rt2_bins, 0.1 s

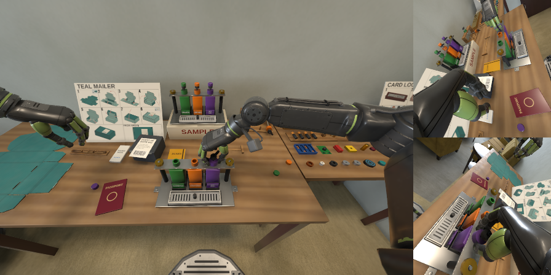R 404 -22 140, 1 -1 -100, 1 100 -1, 23, tips 14 27 124, 25 65 125, 7 65 125, -10 40 59, -21 40 54. L 399 399 238, 0 -1 -100, -47 88 -1, 14, tips 15 -32 124, 23 -61 126, 7 -61 125, -10 -40 66, -21 -39 59. Base. Head 0 43. Camera 105 2 531, 73 0 -68, 0 -100 0

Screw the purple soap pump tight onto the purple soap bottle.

0 128 128 128 128 129 100 234 128 128 128 128 128 128 128 128 128 128 129 127 128 129 127 128 128 128 128 128 128 218 128 128 128 128 128 128 128 128 128 128 128 128 128 128 128 128 128 128 128 128
